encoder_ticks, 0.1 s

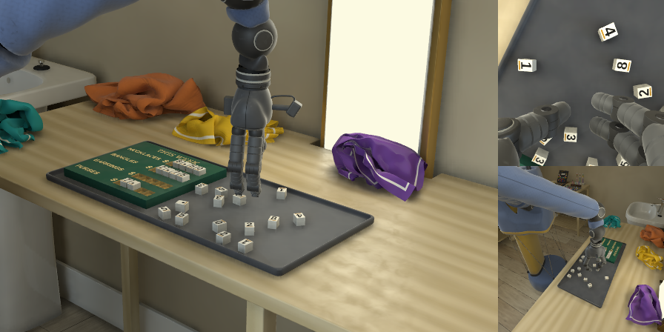R joints -20 120 6 120 -60 15 -53, 564 -563 68, 0 1 -100, -100 -8 -1, 22, tips 0 -23 177, 15 21 178, -15 21 178. Torso joints 578. Base. Camera -769 -947 629, 90 26 -36, 29 -96 2
1815,3413,2112,3418,1361,2223,1442,22,0,-23,177,15,21,178,-15,21,178,578,0,0,2048

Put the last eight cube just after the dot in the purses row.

1893,3384,2028,3416,1342,2212,1268,23,0,-23,177,15,21,178,-15,21,178,577,0,0,2048
